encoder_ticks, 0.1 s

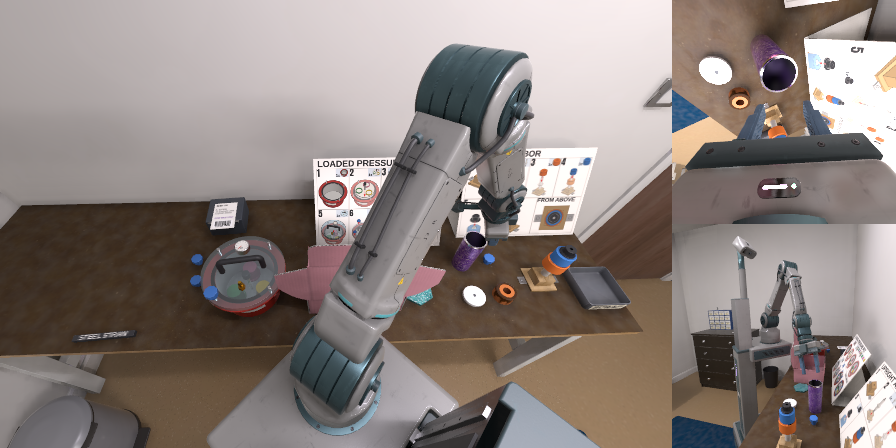R joints 82 33 -15 113 22 10 35, 14 -559 198, -11 -42 -90, 54 -78 30, 54. Torso joints 592. Base. Head -47 50. Camera -8 94 821, 43 -47 -77, -73 -68 1
2985,2426,1880,3330,2296,2164,2445,54,592,0,0,2048,1514,2617

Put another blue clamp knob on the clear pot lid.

3071,2549,1897,3110,2321,2427,2399,54,592,0,0,2048,1514,2617
